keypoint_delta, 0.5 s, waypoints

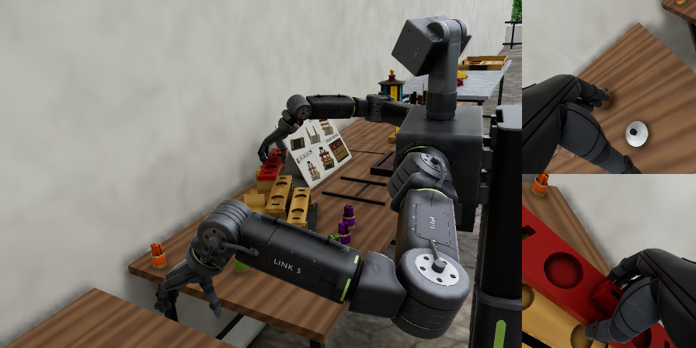R 0 495 1389, 1 100 0, -98 1 19, 52, tips 12 8 105, 17 72 105, 3 72 105, -11 73 103, -23 68 92. L -161 478 621, 0 100 0, 91 0 -42, 81, tips 13 10 103, 18 -89 104, 3 -90 105, -11 -90 102, -24 -88 86. Base. Camera 728, -3 36 93, 100 9 0

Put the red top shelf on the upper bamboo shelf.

R446522484484501505511500495t501539489i500476496m500487498r500494500l500500500 L500500499500500501500499501
